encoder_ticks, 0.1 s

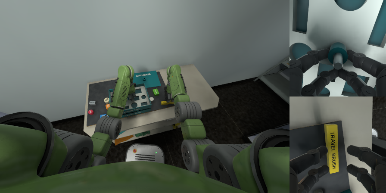R joints -5 13 61 16 127 136 -57, 521 -168 82, -30 -5 -95, -94 -17 30, 31, tips 18 -24 146, 18 23 146, -18 23 147, -18 -24 147. L joints -8 -13 71 51 125 142 -18, 500 140 129, -2 0 -100, 87 49 -2, 23, tips 18 19 146, 18 -20 146, -18 -3 146, -18 6 146. Torso joints 752. Base. Camera 104 5 784, 52 4 -85, 7 -100 0
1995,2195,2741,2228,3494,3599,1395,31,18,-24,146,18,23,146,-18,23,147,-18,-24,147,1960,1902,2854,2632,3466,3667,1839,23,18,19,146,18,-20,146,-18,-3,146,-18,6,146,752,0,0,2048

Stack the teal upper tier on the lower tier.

1995,2194,2742,2228,3494,3600,1395,31,18,-24,146,18,23,146,-18,24,146,-18,-24,146,1959,1906,2833,2640,3477,3650,1852,8,18,-3,136,18,11,131,-18,28,125,-18,-24,127,752,0,0,2048
